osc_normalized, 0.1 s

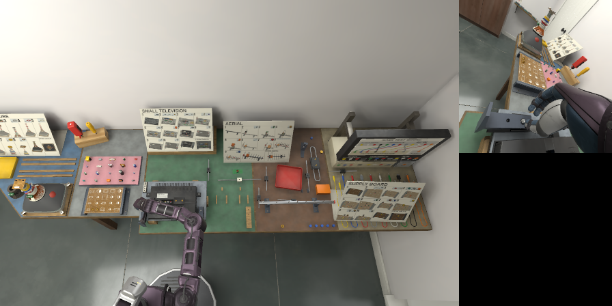R 517 133 890, -3 2 -100, 50 86 0, 13, tips 13 26 105, 20 52 106, 6 52 105, -9 34 54, -19 33 48. Base. Camera 95 -324 2472, 43 -2 -90, -2 -100 1

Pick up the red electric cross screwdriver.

[0.000, -0.001, 0.047, 0.000, 0.000, 0.000, 0.67, 0.000, 0.000, 0.000, 0.000, 0.000, 0.000, 0.000, 0.000, 0.000, 0.000, -0.001, 0.008, 0.003, 0.000, 0.007, 0.000, 0.000, 0.000]
